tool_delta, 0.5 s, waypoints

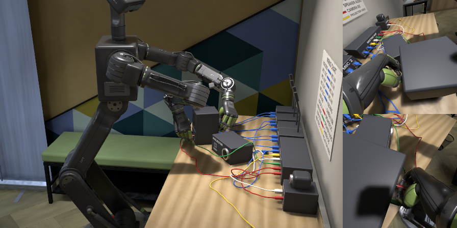R 93 764 1737, 35 89 30, 9 29 -95, 0, tips 16 40 106, 18 59 109, 7 45 63, -10 43 56, -22 41 51. L 231 724 1758, -38 91 -15, -34 2 94, 3, tips 15 -38 124, 23 -56 125, 6 -56 126, -10 -40 66, -22 -39 60. Base. Camera 794, 0 35 94, 100 0 0

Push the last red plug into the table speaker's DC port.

R508501502500501500500t507528475i509466471m500500500r500500500l500500500 L509501505499502502499t500500500i502503499m500500499r500500500l500500500 B500500500
